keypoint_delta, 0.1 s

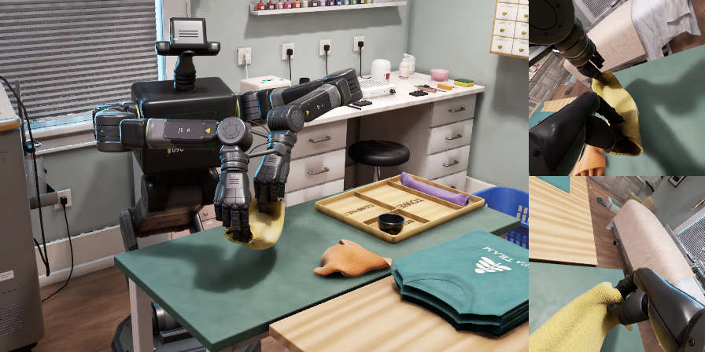R -47 608 1296, 0 100 1, 0 1 -100, 2, tips 19 35 125, 24 53 126, 6 50 126, -10 43 56, -22 42 51. L 8 608 1447, 0 100 0, 34 0 94, 1, tips 12 -33 125, 24 -48 125, 7 -50 126, -10 -43 56, -22 -42 51. Base. Camera 738, 0 34 94, 100 -1 0

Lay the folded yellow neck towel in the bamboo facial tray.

R549496495499499493505499502t503544475i494477488m498479486r500500500l500500500 L522495503496500498504500505t510453474i491521489m496523485r500500501l500500500 B500500500
